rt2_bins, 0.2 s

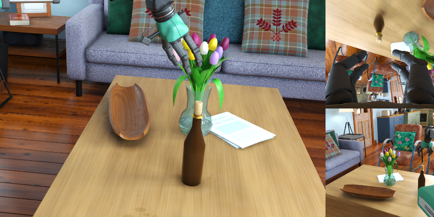R 826 -211 403, 48 -13 -87, 26 97 0, 58, tips 18 -37 146, 18 37 146, -18 37 146, -18 -37 146. Camera 14 -1040 751, 61 69 -39, 76 -64 6

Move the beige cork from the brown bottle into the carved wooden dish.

0 128 128 113 128 128 128 137 128 128 128 128 128 128 128 128 128 128 128 128
